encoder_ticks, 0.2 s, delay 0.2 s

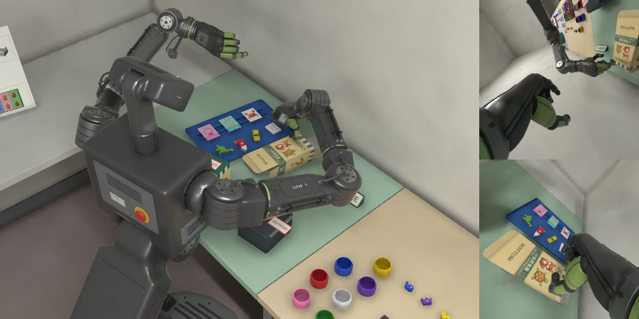R joints 76 33 -71 85 93 -63 -27, 538 -57 132, 3 3 -100, 29 96 4, 31, tips 16 15 107, 16 79 109, 6 44 74, -10 40 66, -22 39 59. L joints 63 39 -24 100 103 -69 -100, 536 115 380, 80 -51 -32, 53 85 0, 33, tips 15 -14 124, 15 -80 126, 6 -44 74, -10 -41 66, -21 -39 60. Torso joints 363. Base. Camera -682 -845 1396, 57 45 -69, 61 -79 -2
2912,2422,1235,3018,3105,1331,1742,31,16,15,107,16,79,109,6,44,74,-10,40,66,-22,39,59,2765,2493,1773,3191,3216,1266,911,33,15,-14,124,15,-80,126,6,-44,74,-10,-41,66,-21,-39,60,363,0,0,2048

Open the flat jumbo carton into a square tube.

2885,2346,1271,2807,3235,1250,1628,31,17,14,108,16,78,108,6,44,74,-11,40,66,-21,40,59,2764,2493,1774,3192,3216,1266,911,33,15,-14,124,15,-80,125,6,-44,74,-10,-41,66,-21,-39,59,363,0,0,2048
